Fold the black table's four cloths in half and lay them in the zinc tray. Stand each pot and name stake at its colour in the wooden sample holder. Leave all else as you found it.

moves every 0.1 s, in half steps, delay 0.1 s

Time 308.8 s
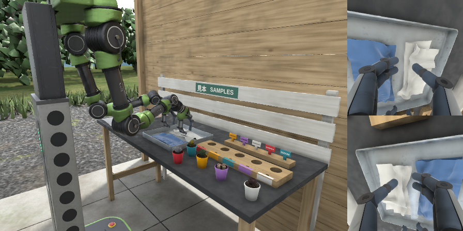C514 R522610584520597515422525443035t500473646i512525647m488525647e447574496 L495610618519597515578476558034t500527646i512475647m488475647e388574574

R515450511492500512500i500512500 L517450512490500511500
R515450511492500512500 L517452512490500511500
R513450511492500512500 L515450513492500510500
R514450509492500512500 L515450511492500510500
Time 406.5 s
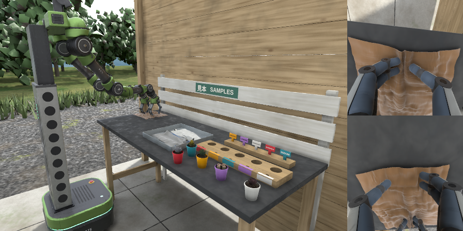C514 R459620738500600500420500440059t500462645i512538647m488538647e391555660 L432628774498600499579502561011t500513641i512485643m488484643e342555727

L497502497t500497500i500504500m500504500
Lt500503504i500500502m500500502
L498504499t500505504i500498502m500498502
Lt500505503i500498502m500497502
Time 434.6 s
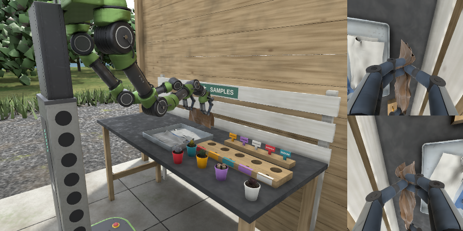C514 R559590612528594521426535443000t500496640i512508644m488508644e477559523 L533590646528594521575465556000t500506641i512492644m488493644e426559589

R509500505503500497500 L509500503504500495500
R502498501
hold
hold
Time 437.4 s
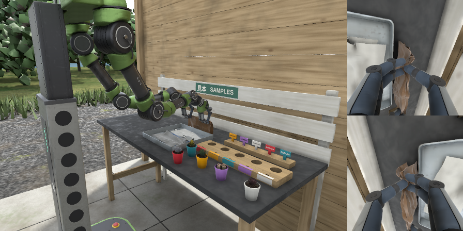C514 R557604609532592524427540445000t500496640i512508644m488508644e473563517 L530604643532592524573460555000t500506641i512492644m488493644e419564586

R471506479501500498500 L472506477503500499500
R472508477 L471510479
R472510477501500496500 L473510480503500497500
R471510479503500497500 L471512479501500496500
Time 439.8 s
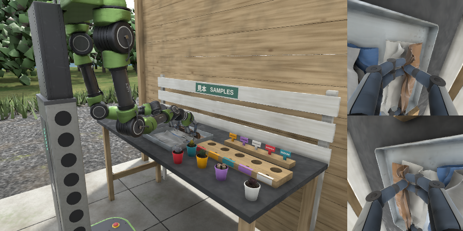C514 R534618592542585531432552449000t500496640i512508644m488508644e452575493 L507618626541586531568448552000t500506641i512492644m488493644e390575572

R483508488 L483510488
R485506488 L485508488
R490504492 L490504492
hold
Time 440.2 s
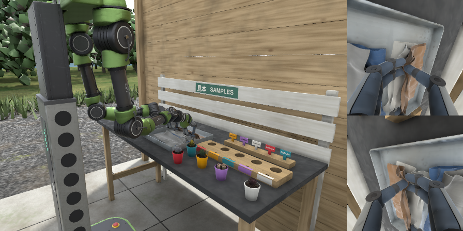C514 R531620590542585531432552449000t500496640i512508644m488508644e450575490 L504620624542585531568448552000t500506641i512492644m488493644e387575571

hold
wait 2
Rt500518489i500482491 Lt500480489m500517492
Rt500511494i500488494m500489495 L498498499502500501500t500487493i500511495m500511495
Rt500497501i500500499m500501500 Lt500501501i500499500m500499500
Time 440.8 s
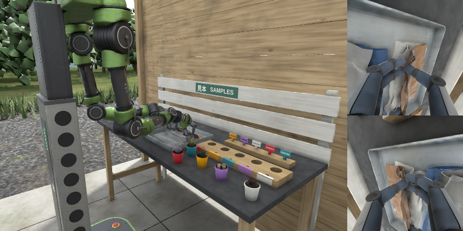C514 R531620589542585531432552449000t500496640i512508644m488508644e450575490 L504620624542585531568448552000t500506641i512492644m488493644e387576571

Rt500486505i500509502m500509503 Lt500512504i500491502m500490502
Rt500484505i500510502m500511502 Lt500514504i500489502m500489502
R499500497499500502500t500486504i500509502m500509502 Lt500512503m500490502
R495500496495500507500t500494501i500504501m500504501 L497500497496500505500t500505501i500496501m500495501
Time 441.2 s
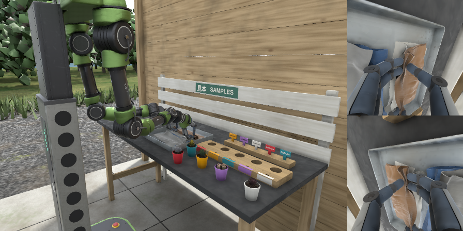C514 R531620589542585531432552449011t500486644i512514646m488514646e450575490 L504620624541585532568448551011t500515644i512486646m488486645e387575571

R494500494492500512500t500499500 L494500494492500512500m500499501
R492498493488500515500 L490500492488500515500
R490500492488500517500 L490498492485500518500
R490498492487500519500 L490500492485500518500
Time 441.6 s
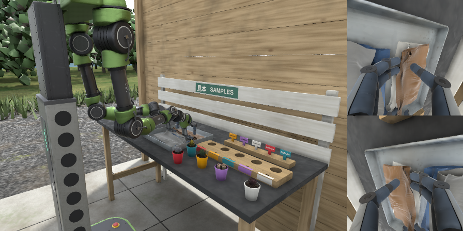C514 R530620589537589528429546447021t500480645i512518646m488518647e451575491 L503620623537588529571453553020t500519645i512482646m488482647e388575571

R488498492488498517500 L490498492486500516500
R488498492492498512500 L488500492492500512500
R486500491 L488498492
R486498491 L489498490
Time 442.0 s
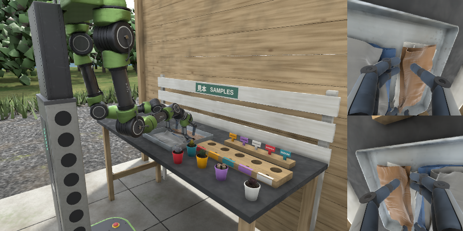C514 R528621587528593522425536444021t500481645i512518646m488518647e452575493 L501621622528593521575465556020t500519645i512482646m488482647e390575572

R486498491 L487498489
R488498492 L487498489
R488496492499500502500 L486496491
R488482492497500503500 L486482491497502503500
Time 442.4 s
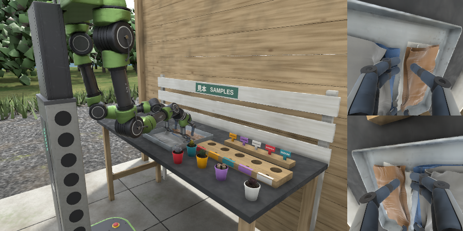C514 R526621586527594521425535443021t500481645i512518646m488518647e451575491 L499620620527594521575465557020t500519645i512482646m488482647e389575571

R487466489496500505500 L488466492496502505500
R487454489494500506500 L487454489493500508500
R487450489493500508500 L489448490495500509500
R490448492493500508500 L490448492493500508500
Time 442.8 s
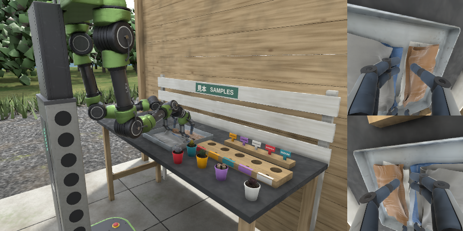C514 R524616584525595519424532443021t500481645i512518646m488518647e451575491 L497616619525595519576468557020t500519645i512482646m488482647e388575571

R493446495492500510500t500496500i500505500m500505500 L494448494492500510500t500504500i500496500m500495500
R497444497492500510500t500487500i500513500m500513500 L496448499492500510500t500513500i500487500m500487500
R500444500492500512500t500479500i500521500m500521500 L500446500492500512500t500520500i500479500m500479500
R502446501492500512500t500475500i500525500m500525500 L503444503492500512500t500525500i500474500m500475500
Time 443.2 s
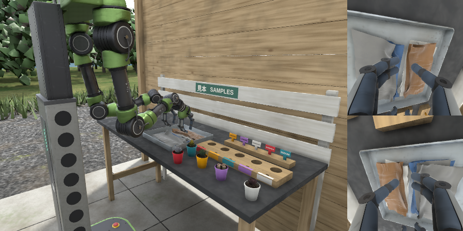C514 R523608583520597515423525442029t500476645i512523647m488523647e452575493 L496608618520597515578475558029t500524645i512478647m488478647e391575572

R503446503492500512500 L503444503492500512500i500481500
R501446503492500512500 L503444503492500512500
R501444503490500511500 L504446501492500512500
R501444503492500512500 L504446501492500512500
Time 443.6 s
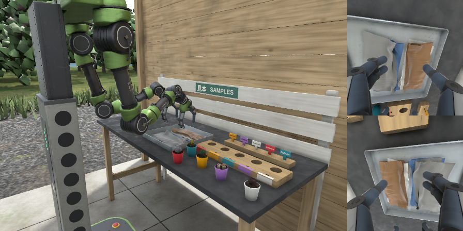C514 R523599584513599510421517441076t500453645i512546647m488546647e457573499 L497598618513599510579483559076t500548646i512454647m488454647e398573575

R504444501492500512500 L504446501492500512500
R504446501492500510500 L503444503492500510500
R504444501490500509500 L503446503492500512500
R502446501490500511500 L503446503492500512500
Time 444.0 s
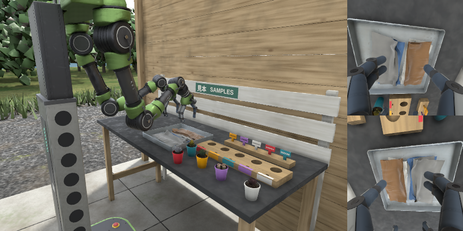C514 R524589584506600506420508440079t500452645i512547647m488547647e461571505 L497589619507600505580492560078t500549645i512453647m488453647e406571578

R501448503492500512500 L503448503492500510500
R500464500 L502462501494500506500
R500480500
hold
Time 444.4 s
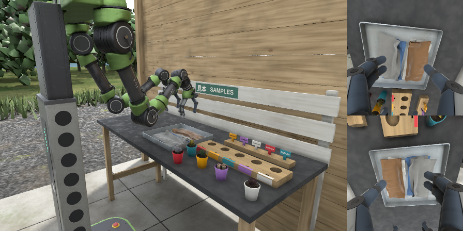C514 R524581584500600501420501440079t500452645i512547647m488547647e466567512 L498581619501600501580499560078t500549645i512453647m488453647e413568581

hold
L498498499
hold
hold
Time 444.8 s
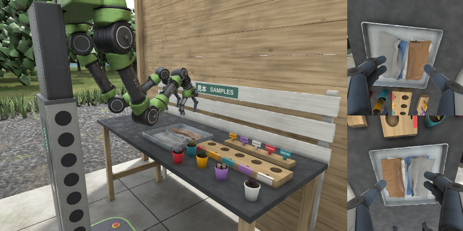C514 R524580584500600500420500440079t500452645i512547647m488547647e467567512 L498580619500600500580500560078t500549645i512453647m488453647e414568582

hold
L498500499
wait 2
B500498500
B500492500
R499498497 B500483500
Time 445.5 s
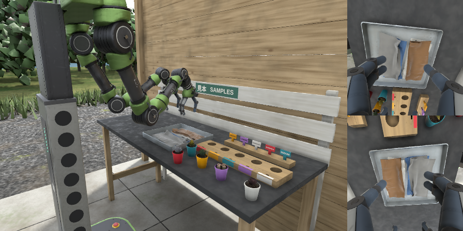C514 R524580584500600500420500440079t500452645i512547647m488547647e467567512 L498581619500600500580500560078t500549645i512453647m488453647e414568581

L502498494 B501473500
B501464499
B501456499
B501449500
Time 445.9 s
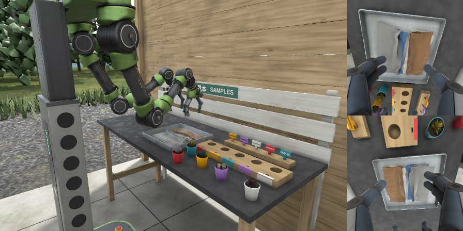C514 R532580574500600500420500440079t500452645i512547647m488547647e473567504 L506581610500600500580500560078t500549645i512453647m488453647e420567573

B501443500
B501438499
B501435499
B501432500
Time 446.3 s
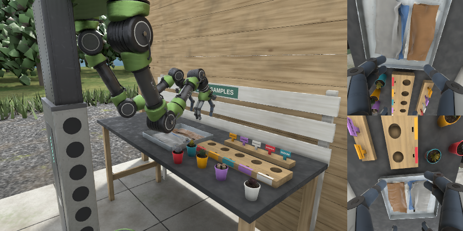C514 R548580555500600500420500440079t500452645i512547647m488547647e488567485 L522581590500600500580500560078t500549645i512453647m488453647e435568555

B501431500
B501430499
B501431499
B501434499
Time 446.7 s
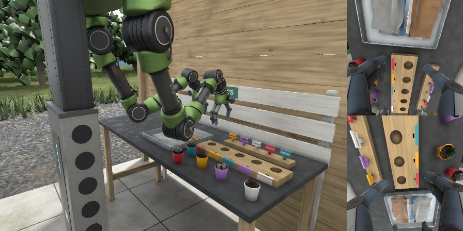C514 R566580531500600500420500440079t500452645i512547647m488547647e506567462 L540581566500600500580500560078t500549645i512453647m488453647e453568532

B501438499
B501442499
L497500503500500500500 B501448500
B501455500
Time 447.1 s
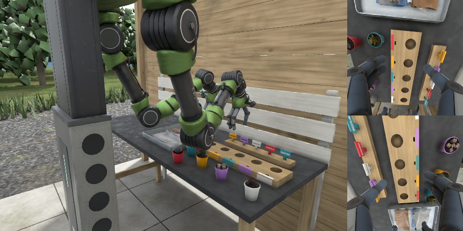C514 R583580510500600501420500440079t500452645i512547647m488547647e522567440 L557581545500600500580500559078t500549645i512453647m488453647e470568510

B501463500
L495498502 B501471500
B500480500
B500489500
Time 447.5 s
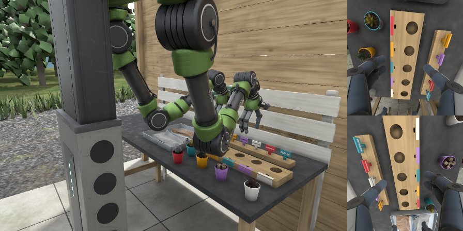C514 R592580498500600501420500440079t500452645i512547647m488547647e533567427 L566581533500600500580500559078t500549645i512453647m488453647e480567497

hold
hold
hold
hold
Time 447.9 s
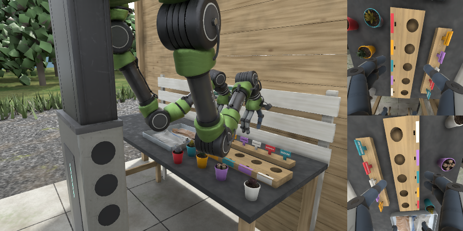C514 R592580497500600500420500440079t500452645i512547647m488547647e534567425 L566581533500600500580500559078t500549645i512453647m488453647e482567495

hold
hold
R496500482500502500500t500497500i500503500m500503500 L481500494500496500500t500503500i500497500m500497500
R491500465500506500500 L463500490500494500500
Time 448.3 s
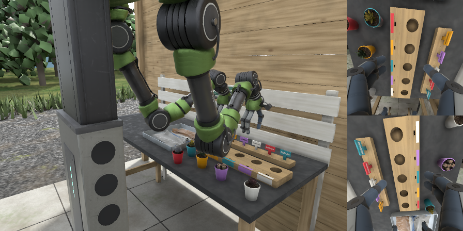C514 R593580497500600500420500440079t500451645i512547647m488547647e534567425 L567581532500600500580500559079t500549645i512453647m488453647e482567495

R488502449500508500500t500498500 L444502485500490500500t500502500i500498500
R487502439500510500500 L437502481500490500500
R487504432500510500500 L429504478500488500500
R487504426500512500500 L425504479500488500500
